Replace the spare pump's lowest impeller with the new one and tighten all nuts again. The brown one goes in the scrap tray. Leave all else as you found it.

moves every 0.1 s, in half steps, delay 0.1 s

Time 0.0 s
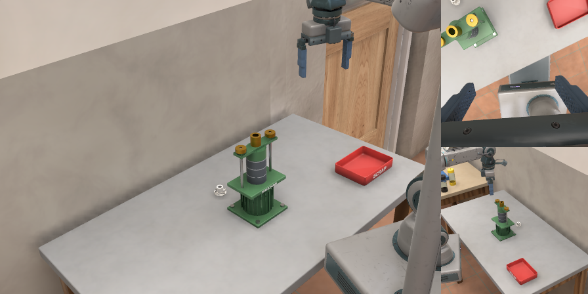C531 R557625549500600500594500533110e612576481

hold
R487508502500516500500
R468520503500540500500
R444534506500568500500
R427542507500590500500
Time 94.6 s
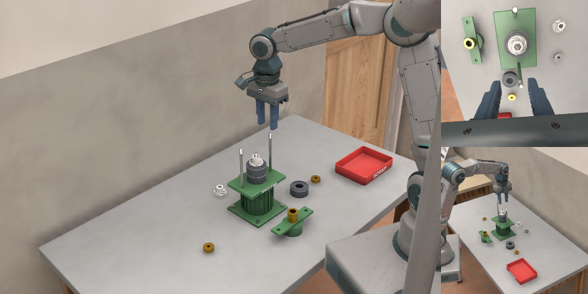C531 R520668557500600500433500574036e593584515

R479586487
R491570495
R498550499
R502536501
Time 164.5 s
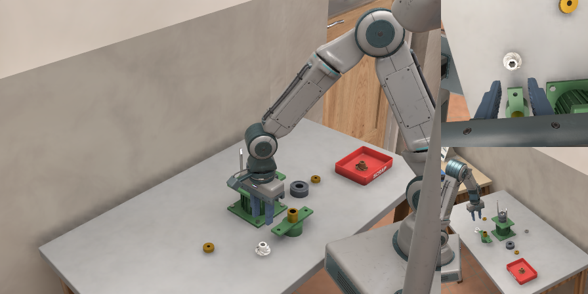C531 R515710508500600500433500574036e577587511

R499564496
R501540498
hold
R500502500
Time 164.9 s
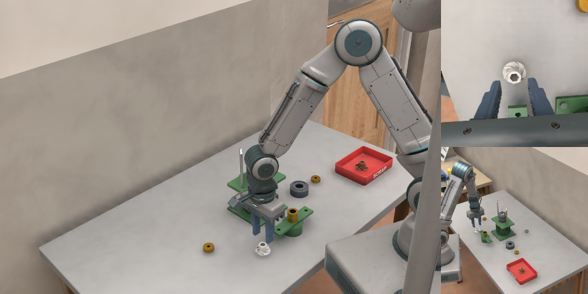C531 R515722508500600500433500574036e568593514

R500498500
hold
R500510500
R500526500500496500500
R500538500
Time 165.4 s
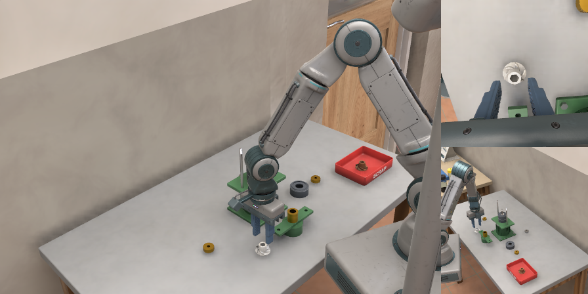C531 R515723508500600500433500574036e567594514

R500534500500496500500
R502522501
hold
R500502500
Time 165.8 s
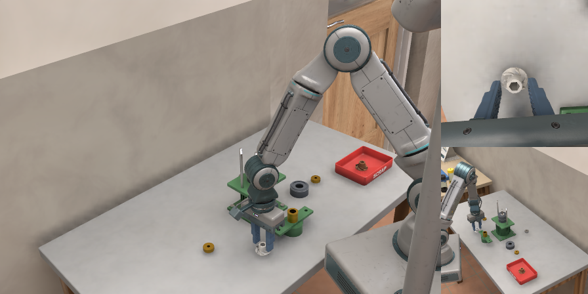C531 R515729508500600500431500572036e562597516

hold
R500500500500500500464
hold
hold
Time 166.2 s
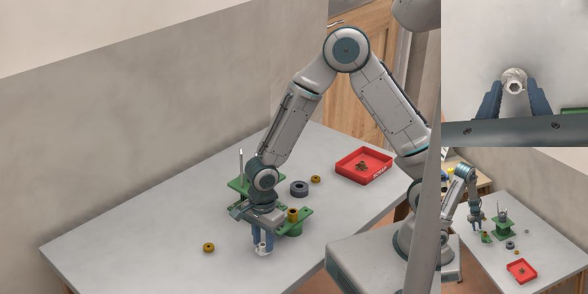C531 R515730508500600500431500572021e562597516

hold
R499484502
R499456502
R500426506
R502404515500502500500
